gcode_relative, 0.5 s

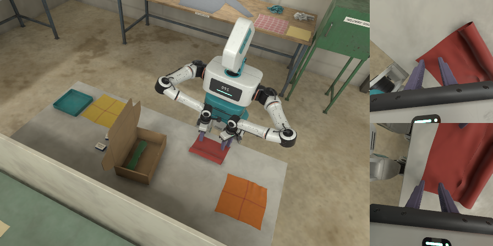R 294 -38 26, 0 0 -100, 97 24 0, 38. L 283 132 26, 0 0 -100, 89 -46 0, 38. Base. Camera 1275 281 1327, -59 -28 -75, -49 87 7

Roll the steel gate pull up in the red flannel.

T1 G91 G1 X2.0 Y-0.4 Z-10.8
T2 G91 G1 X0.6 Y-1.4 Z-11.4
